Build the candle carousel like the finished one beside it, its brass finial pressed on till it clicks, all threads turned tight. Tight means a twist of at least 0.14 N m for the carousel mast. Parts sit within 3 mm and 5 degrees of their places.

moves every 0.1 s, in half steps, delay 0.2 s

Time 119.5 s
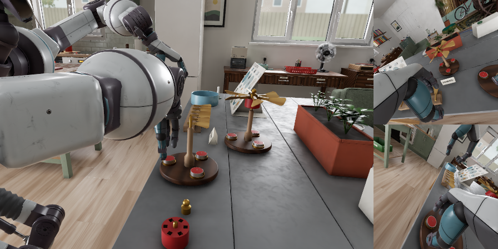C520 R489578421500600500520500598069t521514653i534603655m509603654e451517289 L487543489499600500402499480052t521479653i534406655m509406655e394474579

R465498373500540500500
R484500377498540501500
R507500383498540501500
R538500389498540501500
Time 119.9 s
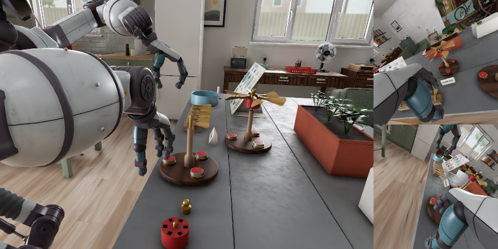C520 R482577398500600501543499590080t521508653i534608654m509608654e427518269 L487543489499600500402499480052t521479653i534406655m509406655e394473579

R561502391498540501500
R573502393498540501500
R572506394498538501500
R552520397499534498500
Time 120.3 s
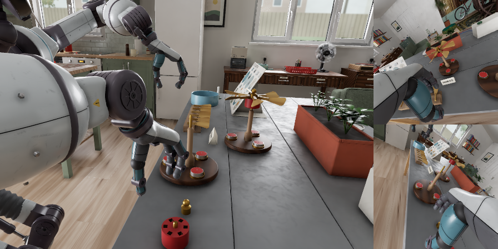C520 R490577373500600501569500572080t521508653i534608654m509608654e408520260 L487543489499600500402499480052t521479653i534406655m509406655e394473579

R528534408499530498500
R510528441499518498500
hold
hold
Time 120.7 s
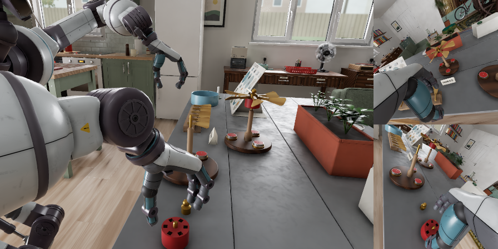C520 R499582353499600501584500555080t521508653i534608654m509608654e398522257 L487543489499600500402499480052t521479653i534406655m509406655e394473579

R501500504498500501500
hold
hold
R500526500t500505500i500496500m500497500
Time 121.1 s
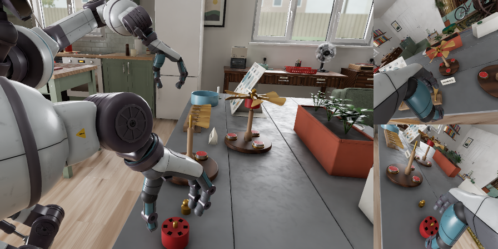C520 R499582352499600500584500554080t521508653i534608654m509608654e396522256 L487543489499600500402499480052t521479653i534406655m509406655e394473579

R500548500t500507500i500494500m500495500
R500554500
R500536500t500505500i500494500m500495500
R500518500t500504500i500495500m500495500
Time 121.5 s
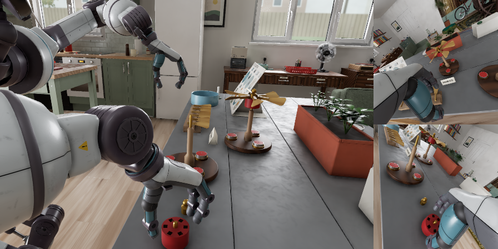C520 R499588352499600500584500554071t521513653i534604654m509605654e397523256 L487543489499600500402499480052t521479653i534406655m509406655e394473579

Rt500504500i500495500m500495500
Rt500504500i500495500m500495500
Rt500504500i500495500m500495500
Ri500495500m500495500
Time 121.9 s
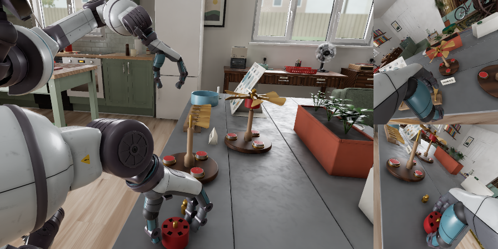C520 R499592352499600500584500554062t522517653i534599654m509600654e397524257 L487543489499600500402499480052t521479653i534406655m509406655e394473579

Rt500504500i500495500m500495500
Rt500499500i500501500m500495500
Ri500501500m500495500
Rt500506500i500497500m500498500
Rt501514498i499493499m500497498
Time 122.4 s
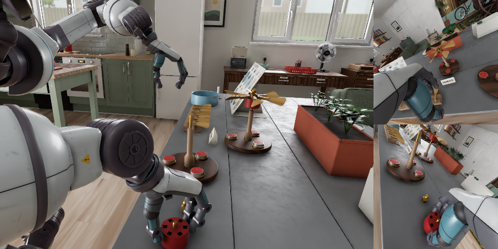C520 R499592352499600500584500554053t521520653i534594655m509593655e397524257 L487543489499600500402499480052t521479653i534406655m509406655e394473579

Rt501521497i499491499m500494498
R502482506t501518497
R503448515500498500500t501518497i499490498m500491498
R505412533500492500500
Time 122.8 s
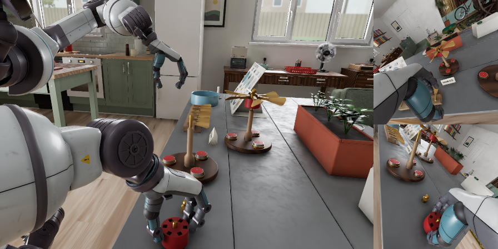C520 R499592352499600500584500554051t522522653i534593654m509593654e397524257 L487543489499600500402499480052t521479653i534406655m509406655e394473579

R506390553500488500500
R507380569500486500500i499491499e561476520
R509380576500486500500e569470525
R509378573500484500500e572466530
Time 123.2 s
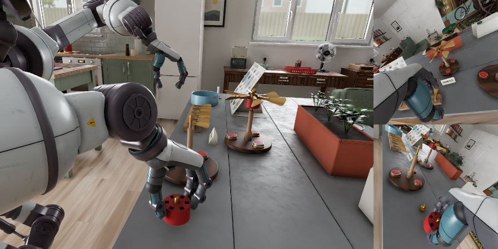C520 R500577358500600501582500558050t522522653i534592654m509592654e402522258 L487543489499600500402499480052t521479653i534406655m509406655e394473579

R509380573501484502500e574466533
R510390577501484502500e581464540
R510410589500486500500e585462550
R514440606500486500500e593466559
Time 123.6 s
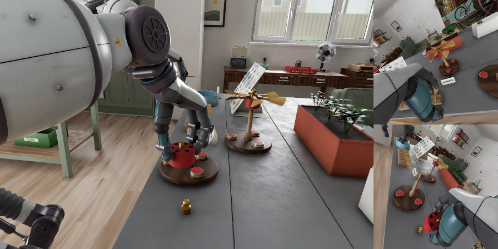C520 R501555371500600500576500565050t522522653i534593655m509592654e416515264 L487543489499600500402499480052t521479653i534406655m509406655e394473579

R517472625500484500500e601470570
R517496637500484500500e605478580
R518502641500484500500e602480587
R517508629502486499500e589486585
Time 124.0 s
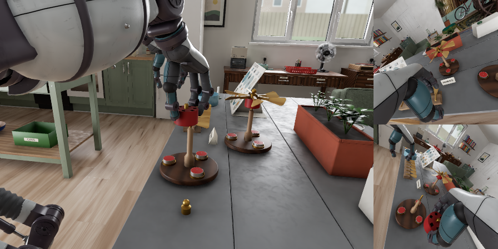C520 R504538394499600500568500574050t522522653i534593655m509592654e434508275 L487543489499600500402499480052t521479653i534406655m509406655e394473578

R513522611502488499500e574494573
R509526576502492499500
R505514537
hold
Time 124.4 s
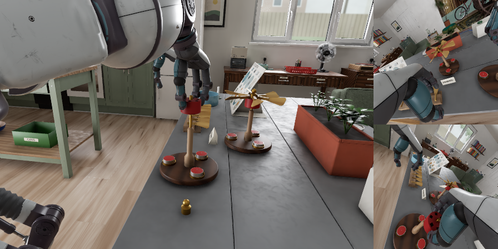C520 R507541420499600500560501580050t522522653i534593655m509592654e453505293 L487543489499600500402499480052t521479653i534406655m509406655e394473578

hold
Rt500518497
hold
R501504497501498502500
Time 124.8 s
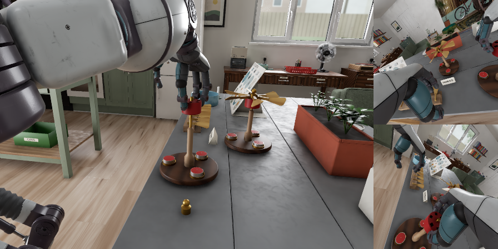C520 R508543425499600500559500581050t522522653i534593655m509592654e456506296 L487543489499600500402499480052t521479653i534406655m509406655e394473579

R500508493503498501500
R500514493503498501500
R498518497
R500526500
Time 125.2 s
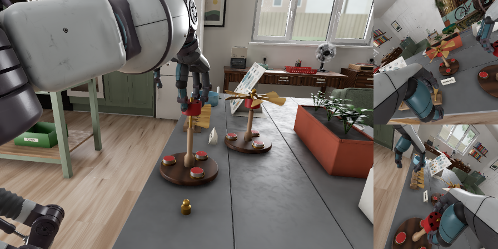C520 R508543424499600501558500581050t521522653i534593655m509592654e455507295 L487543489499600500402499480052t521479653i534406655m509406655e394473579

R500532500
R502534499
R499528498
R500518500
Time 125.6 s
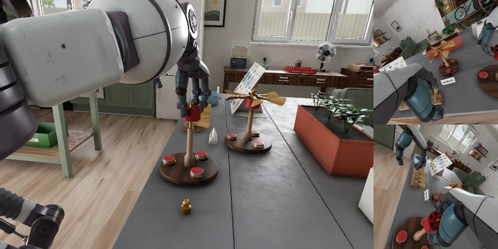C520 R508548424499600502557499582050t521522653i534593655m509592654e455509294 L487543489499600500402499480052t521479653i534406655m509406655e394473579

R500506500
hold
hold
Rt500513498i499493499m500493499
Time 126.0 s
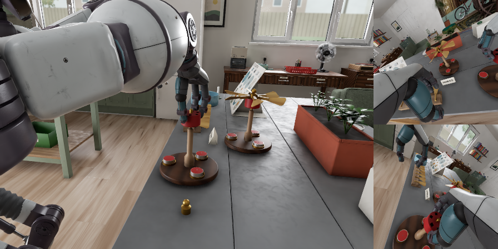C520 R507552424499600502558499582050t521522653i534593655m509592654e455511294 L487543489499600500402499480052t521479653i534406655m509406655e394473579

Rt500504500i500498500m500498500
Rt500499500i500501500m500501500
hold
R502502499t500499500i500501500m500501500
Ri500501500m500501500
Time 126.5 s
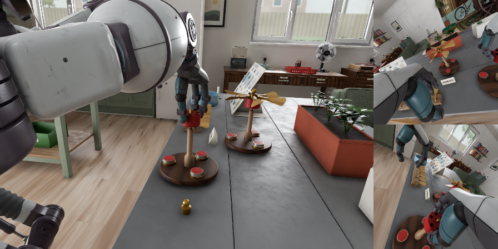C520 R508552424499600502558499582052t521521653i534593655m509593655e455511294 L487543489499600500402499480052t521479653i534406655m509406655e394473579

R500498500t500497500i500503500m500503500
R500494500t500493500i500508500m500507500
R500476500t500491500i500510500m500510500
R498456497t500490500i500511500m500511500e497476499
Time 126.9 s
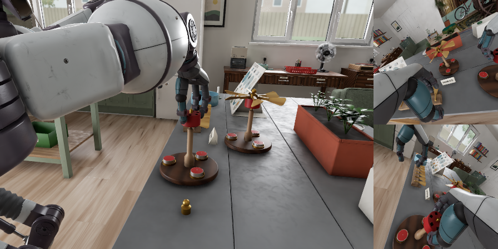C520 R508552424499600502558499582055t521520653i534595655m509594655e455511294 L487543489499600500402499480052t521479653i534406655m509406655e394473579

R489442483e486468490 Le500500500
R478440462
R461446430500502500500
R446466402 L499502498
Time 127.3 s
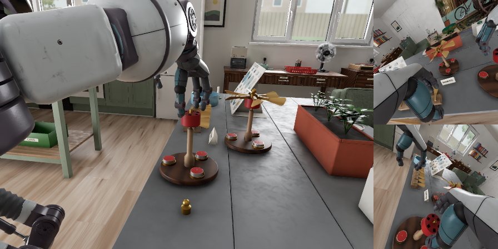C520 R507545423499600502558499582077t521509653i534607655m509607655e454508293 L487543489499600500402499480052t521479653i534406655m509406655e394474579

R440472389498504501500e409504419
R439474387e401504421
R437474388498502501500e393506424
R437476388498502501500
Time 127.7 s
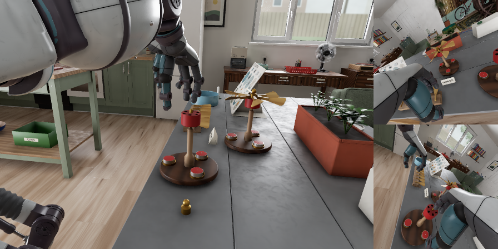C520 R499537408499600502558499581080t521508653i534608655m509608655e440507280 L487543489499600500402499480052t521479653i534406655m509406655e394473579

R437476388498502501500
R439476387498502501500
R439476387498502501500
R440476389498502501500
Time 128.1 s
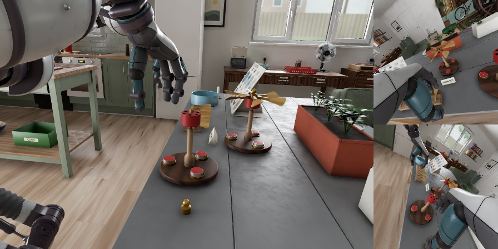C520 R485531383500600501560499580080t521508653i534608655m509608655e418510265 L487543489499600499402499480052t521479653i534406655m509406655e394474579

R439476387498502501500
R441478395497502502500
R462486431
R485494474
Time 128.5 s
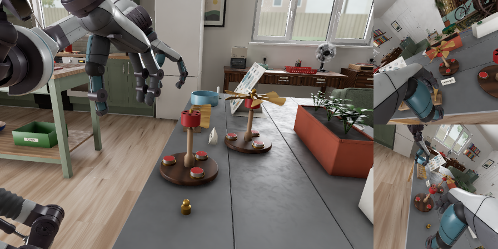C520 R473526360501600501561499579080t521508653i534608655m509608655e394515256 L487543489499600500402499480052t521479653i534406655m509406655e394474579

R502502499499500503500
R504502502
hold
Li500498500m500501499
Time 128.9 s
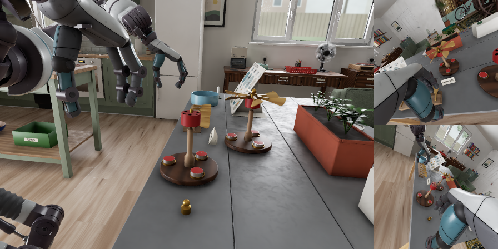C520 R468524352500600500562500579080t521508653i534608655m509608655e385517254 L487543489499600500402499480052t521479653i534406655m509406655e394473579

Lt500508501i498489502m499512494
Lt500520502i494478502m498528476
Lt500530500i493471499m499536453
Lt501527497i493476496m501526447
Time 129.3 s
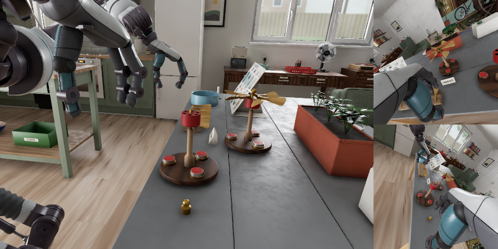C520 R468524351500600500562500579080t521508653i534608655m509608655e385517254 L487543489499600500402499480052t521479653i534405655m509407654e394473579

Li493486496m501512468
Lt500508498m501501486
Lm500500495
hold
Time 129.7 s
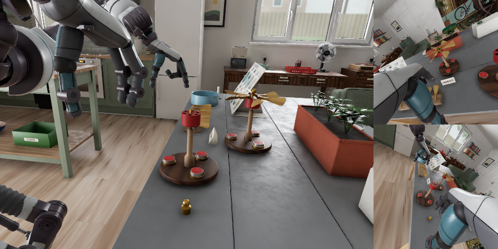C520 R468524352500600500562500579080t521508653i534608655m509608655e385517254 L487543489499600500402499480082t522511652i525372653m508445598e394473579

hold
hold
B505499493
B517498478
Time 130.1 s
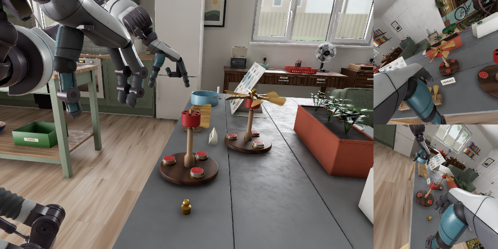C520 R468524352500600500562500579080t521508653i534608655m509608655e385517254 L487543489499600500402499480086t521514652i522370653m508445594e394473579

B531496459
B543494444
B548492437
B547492439
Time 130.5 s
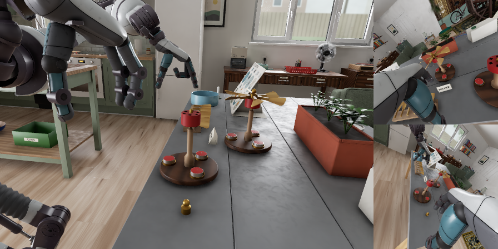C520 R469523342500600500568500574080t521508653i534608655m509608655e381517251 L499542478500600499401500488086t521514652i522370653m508445593e408474575

B539494449
B526497465
hold
hold
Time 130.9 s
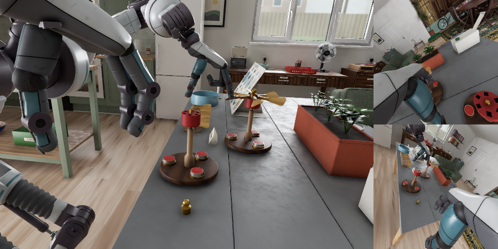C520 R475525319499600501578500562080t521508653i534608655m509608655e371517244 L526543448499600500400499504086t521514652i522370653m508445593e452473559

hold
hold
hold
hold
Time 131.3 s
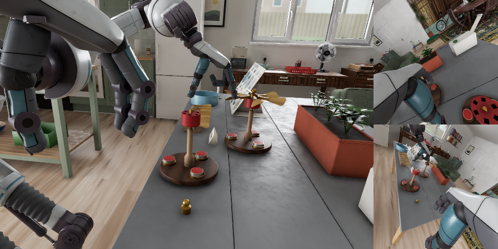C520 R473524319500600500579500561080t521508653i534608655m509608655e369517244 L525542447500600500400500505086t521514652i522370653m508445593e458473556

hold
hold
hold
hold
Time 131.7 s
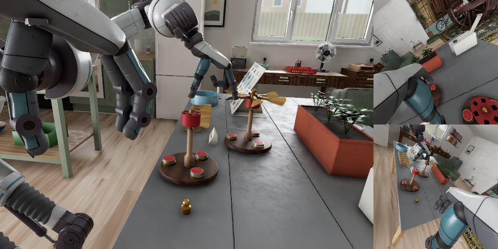C520 R474524318500600501579500561080t521508653i534608655m509608655e369517244 L526543446499600500400499505086t521514652i522370653m508445593e458473556

hold
hold
hold
hold
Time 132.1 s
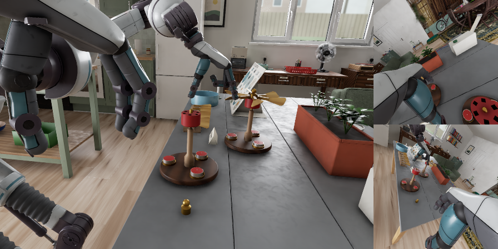C520 R473524318500600501579500561080t521508653i534608655m509608655e369517244 L526543446499600500400499505086t521514652i522370653m508445593e458473556

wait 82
L493526548500530500500t500498501i499509502e443524552
L485550594501558497500t500495501i500512502e389556596
L480558616498568497500t500491501i500514501e369576607
L478554605496562498500t500489501i500512500e389596589
L485550594497558499500t500488501i500511500
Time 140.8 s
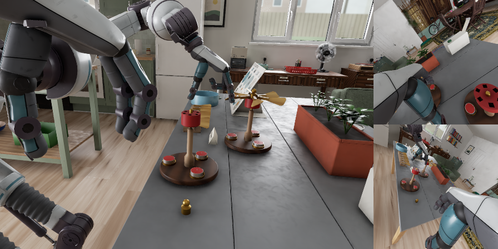C520 R474525317500600501579500561080t521508653i534608655m509608655e369517244 L525547455500600501403499523080t521512652i521378654m508445593e448478565

L486552588499556498500i500510499
L487552590499556498500t500495499i500511493
L484554589499556498500t500494499i502511487
L484556589499558498500t500492499i503510483
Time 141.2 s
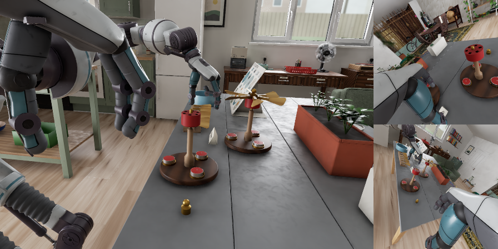C520 R473524318500600501579500561080t521508653i534608655m509608655e369517244 L521556472501600499418502557061t522499654i521391654m508445593e428501581

L486562588499560498500t500491498i503509487
L487568590498562501500t501491493i502509493
L486574592498564501500t502489485i501509498
L485580591498562501500t502489482i501510500
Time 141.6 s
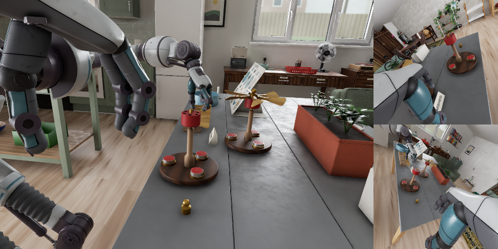C520 R473524318500600501579500561080t521508653i534608655m509608655e369517244 L518569492503600496451505587043t522490653i524408637m508445593e416522586

L487584583500558500500t501490486i501510500
L491560556501540502500t500491493i500505500
L497526525t500490498i500504500
Li500502500
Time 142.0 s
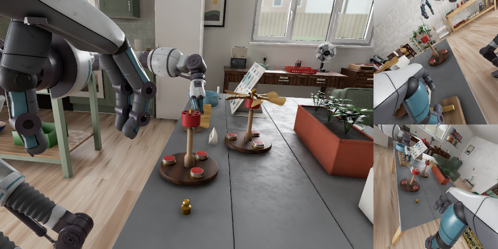C520 R473524318500600501579500561080t521508653i534608655m509608655e369517244 L515583508501600493487507599026t524478637i526418635m508445593e415526586

Lt500493500
Lt500493500
Lt501498498i501505498m500500499
Lt500502500i500501500
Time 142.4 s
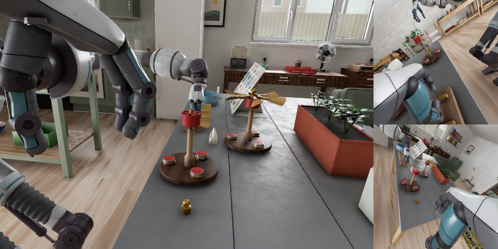C520 R473524318500600501579500561080t521508653i534608655m509608655e369517244 L514588513499600493499507600012t524466633i526423635m508445593e417523586

L498500501t501500500
Lt500497501
hold
L501500502t500495498i501504498
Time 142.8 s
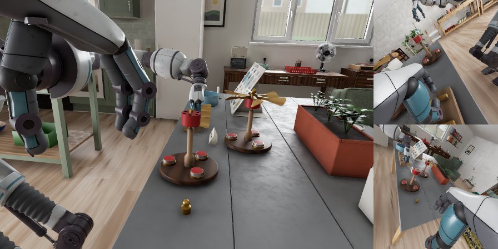C520 R474524318500600501579500561080t521508653i534608655m509608655e369517244 L514588513499600493499507600009t524465633i527425635m508445593e417523586

Lt500498500i500499500
hold
L500504500
L497510499
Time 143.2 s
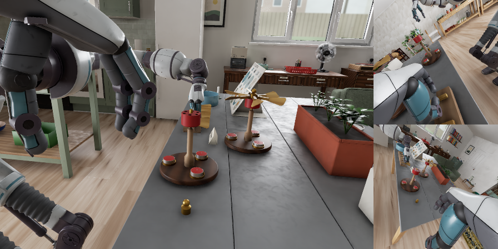C520 R473524318500600501579500561080t521508653i534608655m509608655e369517244 L514588513499600493499507600004t524460632i527426634m508445593e417523586

L497518499
L497524499
L500524500
L500520500
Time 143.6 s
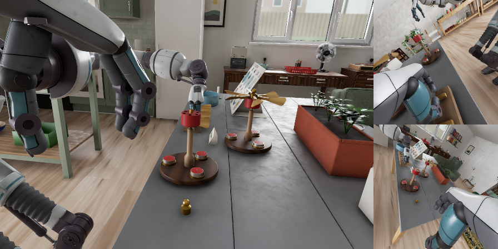C520 R473524318500600501579500561080t521508653i534608655m509608655e369517244 L514590513499600493499507600005t525460633i527424635m508445592e416523586

L502512499
L500506500
hold
hold
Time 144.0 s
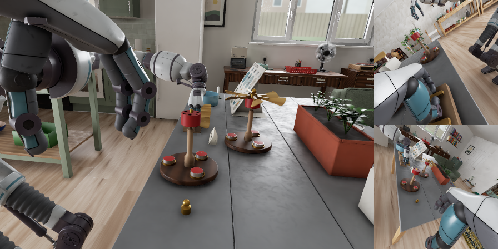C520 R473524318500600500579500561080t521508653i534608655m509608655e369517244 L514594513499600494499506600005t525460633i527424635m508445592e417523585

hold
L500504500500500500500i500501500
Lt499497501i500504501
Lt500496501
Li501505500
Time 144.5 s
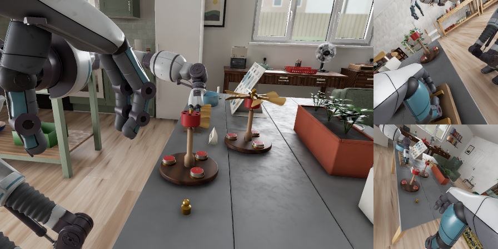C520 R473524318500600501579500561080t521508653i534608655m509608655e369517244 L514594513499600494499506600004t524459633i527424635m508445592e417523585

Lt500501500i501505500
Li501505500
Lt500500499i500501499
Lt500495498i500503498m500500498
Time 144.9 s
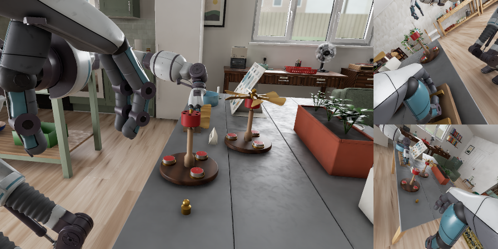C520 R473524318500600501579500561080t521508653i534608655m509608655e369517244 L514594513499600494499506600000t524457633i527428636m508445592e417523585

Lt501490496i501506496m500501496
Lt501490496i501508496
Li502509496m500500496
L500494500m500500496
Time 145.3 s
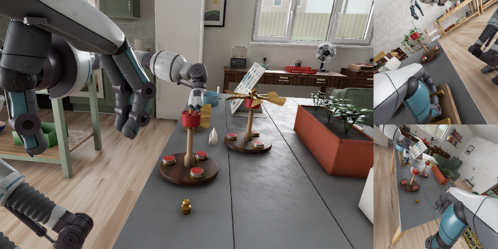C520 R473524318500600501579500561080t521508653i534608655m509608655e369517244 L514594513499600494499506600000t524457632i527430635m508445592e417523585

L500484500m500500496
L500474500t501491497m500500496
L500466500
L500448486500504500500m500500496
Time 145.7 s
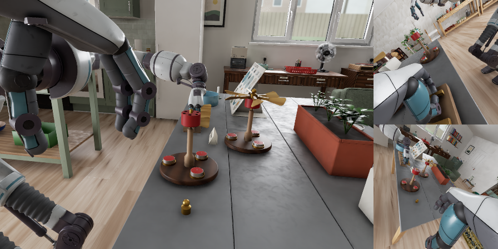C520 R474524318500600501579500561080t521508653i534608655m509608655e369517244 L514593513499600494499506600000t524455632i528431635m508446586e417523585

L500428467500508500500
L501412442502512499500i501509495m500500497
L501406425500514500500t502491496m500499498e543424486
L503402417500518500500e553416480
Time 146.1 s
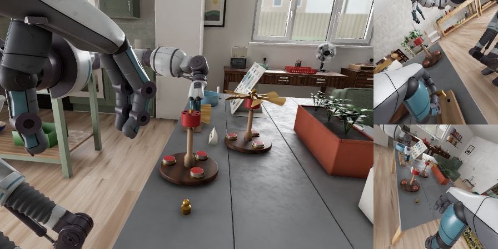C520 R473524318500600500579500561080t521508653i534608655m509608655e369517244 L514583510499600494501506600000t524455632i528430635m508446581e418521585

L500404416500518500500e555414474
L503402417499518498500e551410469
L501402418499518498500
L501406413497518499500
